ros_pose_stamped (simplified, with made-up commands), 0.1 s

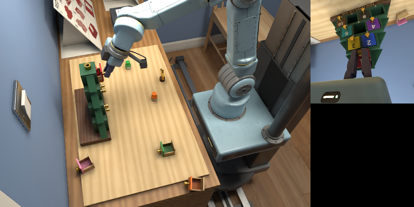R 544 -24 1032, 47 0 -89, 3 100 1, 11. Camera 552 618 1678, -16 -59 -79, -97 25 0
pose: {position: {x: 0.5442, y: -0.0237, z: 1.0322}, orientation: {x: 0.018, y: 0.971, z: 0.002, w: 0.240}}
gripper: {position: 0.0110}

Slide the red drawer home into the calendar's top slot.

pose: {position: {x: 0.5501, y: -0.0231, z: 1.0316}, orientation: {x: 0.018, y: 0.971, z: 0.002, w: 0.240}}
gripper: {position: 0.0000}
